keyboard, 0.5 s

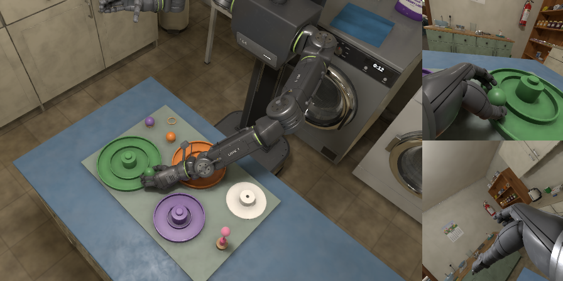R -204 606 852, -33 0 -94, -92 -21 32, 81, tips 13 -10 103, 18 89 104, 3 90 105, -11 90 102, -24 88 86. L -123 1041 594, -67 60 45, 61 9 78, 43, tips 13 -11 105, 20 -67 105, 6 -67 105, -8 -33 54, -18 -33 49. Base. Camera 1076, 7 81 58, 100 -8 0

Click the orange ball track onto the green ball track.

L> d9 r22 s2 q1 z3 index 0 -1 0 middle 0 -3 0 ring 0 0 1
